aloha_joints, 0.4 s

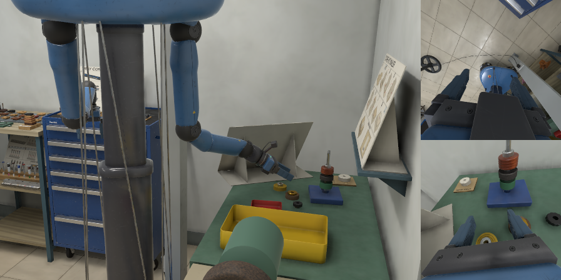R joints 61 -4 76 -62 -35 -102, 206 -670 901, -10 -86 -50, -99 11 0, 71. L joints -2 15 93 0 -108 2, 523 200 1006, 0 0 -100, 0 -100 0, 94. Torso joints 845. Base. Camera -1531 -89 1568, 95 -13 -28, -13 -99 2
[-0.037, 0.261, 1.618, 0.000, -1.879, 0.037, 1.00, 1.059, -0.073, 1.335, -1.090, -0.607, -1.786, 0.75, 0.845, 0.000, 0.000, 0.000]

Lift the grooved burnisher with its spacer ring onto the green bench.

[-0.036, 0.260, 1.619, 0.000, -1.879, 0.036, 1.00, 1.242, 0.020, 1.365, -0.896, -0.585, -2.053, 0.79, 0.845, 0.000, 0.000, 0.000]
